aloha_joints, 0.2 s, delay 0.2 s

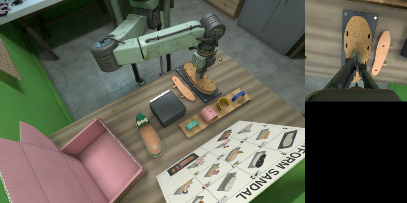R joints 39 101 -78 128 107 -92 68, 551 163 860, 0 0 -100, 39 -92 0, 0. Torso joints 581. Base. Camera 945 -100 1441, -48 2 -88, 24 96 -11
[0.687, 1.771, -1.354, 2.233, 1.864, -1.613, 1.179, 0.00, 0.581, 0.000, 0.000, 0.000]

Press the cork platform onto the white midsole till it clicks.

[0.688, 1.774, -1.346, 2.235, 1.868, -1.617, 1.182, 0.00, 0.581, 0.000, 0.000, 0.000]
